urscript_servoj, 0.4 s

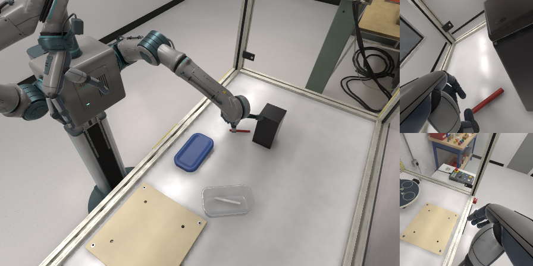R joints 161 39 66 94 53 152 -102, 437 -177 1307, 35 31 -88, 2 -94 -33, 93, tips 15 -10 122, 21 103 119, 4 105 123, -13 105 119, -28 101 98. L joints 124 -12 -16 61 21 -103 158, 592 285 970, 1 1 -100, 57 -82 0, 8, tips 18 -29 104, 18 -67 105, 6 -36 86, -8 -32 78, -19 -32 70. Torso joints 784. Camera 913 -362 1715, -40 53 -75, 78 62 2
servoj([2.8058, 0.6890, 1.1601, 1.6384, 0.9271, 2.6579, -1.7840]) # right
rq_move(0) # right
set_thumb([0.015, -0.010, 0.122]) # right
set_index([0.021, 0.103, 0.119]) # right
set_middle([0.004, 0.105, 0.123]) # right
set_ring([-0.013, 0.105, 0.119]) # right
set_little([-0.028, 0.101, 0.098]) # right
servoj([2.1613, -0.2162, -0.2767, 1.0584, 0.3738, -1.8059, 2.7560]) # left
rq_move(234) # left
set_thumb([0.018, -0.029, 0.104]) # left
set_index([0.018, -0.067, 0.105]) # left
set_middle([0.006, -0.036, 0.086]) # left
set_ring([-0.008, -0.032, 0.078]) # left
set_little([-0.019, -0.032, 0.070]) # left
set_torso([0.784])

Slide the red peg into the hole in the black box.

servoj([2.8046, 0.6881, 1.1602, 1.6373, 0.9272, 2.6574, -1.7839]) # right
servoj([2.1254, -0.2128, -0.2790, 1.0580, 0.3642, -1.7692, 2.7474]) # left
rq_move(238) # left
set_thumb([0.018, -0.030, 0.104]) # left
set_index([0.018, -0.066, 0.106]) # left
set_little([-0.018, -0.032, 0.070]) # left
